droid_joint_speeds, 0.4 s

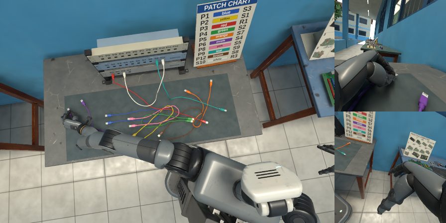R joints -52 50 52 138 97 -69 -3, 310 -419 224, -7 29 -95, 98 18 -2, 96, tips 17 -13 122, 29 106 123, 6 107 125, -18 107 121. L joints -13 79 -91 44 -19 -47 -104, 75 905 24, 57 63 -54, 52 -78 -36, 0, tips 17 -37 123, 24 -47 123, 6 -61 126, -14 -43 57. Torso joints 679. Base. Camera 62 264 1196, 20 8 -98, 37 -93 0

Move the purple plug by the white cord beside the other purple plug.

[0.00, 0.00, 0.00, 0.00, 0.00, 0.00, 0.00, 0.00, 0.000, 0.000, 0.000, 0.000, 0.000, 0.000, 0.000, 0.000, 0.000, 0.000, 0.000, 0.000, 0.01, -0.04, 0.00, -0.06, 0.00, 0.01, 0.00, 1.00, 0.000, 0.000, 0.000, 0.000, 0.000, 0.000, 0.000, 0.000, 0.000, 0.000, 0.000, 0.000, 0.000, 0.000, 0.000, 0.000]
